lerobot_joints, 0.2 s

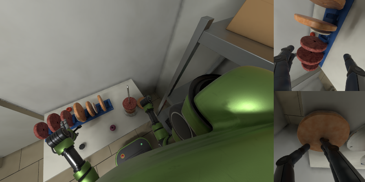R joints 9 -14 101 -39 -56 -89, 471 -327 41, 41 4 -91, -20 98 -5, 27, tips 0 -34 145, 12 10 156, -12 11 155. L joints 16 -13 123 0 -100 0, 478 335 182, 74 22 -64, -61 -18 -77, 126, tips 0 75 145, 12 -74 147, -12 -74 147. Torso joints 647. Base. Head -29 56. Camera 95 -34 922, 49 -27 -83, -48 -88 0
{"right_j1.pos": 9.0, "right_j2.pos": -13.6, "right_j3.pos": 100.9, "right_j4.pos": -39.3, "right_j5.pos": -56.0, "right_j6.pos": -88.5, "right_grip.pos": 21, "right_thumb_x.pos": 0.0, "right_thumb_y.pos": -33.6, "right_thumb_z.pos": 145.4, "right_index_x.pos": 11.5, "right_index_y.pos": 9.6, "right_index_z.pos": 155.7, "right_middle_x.pos": -11.5, "right_middle_y.pos": 10.6, "right_middle_z.pos": 155.5, "left_j1.pos": 16.0, "left_j2.pos": -13.2, "left_j3.pos": 123.5, "left_j4.pos": -0.1, "left_j5.pos": -99.6, "left_j6.pos": 0.1, "left_grip.pos": 100, "left_thumb_x.pos": 0.0, "left_thumb_y.pos": 75.2, "left_thumb_z.pos": 145.4, "left_index_x.pos": 11.5, "left_index_y.pos": -74.1, "left_index_z.pos": 146.5, "left_middle_x.pos": -11.5, "left_middle_y.pos": -74.1, "left_middle_z.pos": 146.5, "t1.pos": 647.3, "forward.pos": 0.0, "left.pos": 0.0, "turn_left.pos": 0.0, "pan.pos": -28.6, "tilt.pos": 55.6}

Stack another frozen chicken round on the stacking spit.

{"right_j1.pos": 8.4, "right_j2.pos": -18.8, "right_j3.pos": 105.3, "right_j4.pos": -40.3, "right_j5.pos": -58.6, "right_j6.pos": -84.8, "right_grip.pos": 21, "right_thumb_x.pos": 0.0, "right_thumb_y.pos": -33.6, "right_thumb_z.pos": 145.4, "right_index_x.pos": 11.5, "right_index_y.pos": 10.6, "right_index_z.pos": 155.1, "right_middle_x.pos": -11.5, "right_middle_y.pos": 9.9, "right_middle_z.pos": 155.7, "left_j1.pos": 16.0, "left_j2.pos": -13.2, "left_j3.pos": 123.4, "left_j4.pos": -0.1, "left_j5.pos": -99.6, "left_j6.pos": 0.2, "left_grip.pos": 100, "left_thumb_x.pos": 0.0, "left_thumb_y.pos": 75.2, "left_thumb_z.pos": 145.4, "left_index_x.pos": 11.5, "left_index_y.pos": -74.1, "left_index_z.pos": 146.5, "left_middle_x.pos": -11.5, "left_middle_y.pos": -74.1, "left_middle_z.pos": 146.5, "t1.pos": 647.3, "forward.pos": 0.0, "left.pos": 0.2, "turn_left.pos": 0.0, "pan.pos": -28.5, "tilt.pos": 55.7}
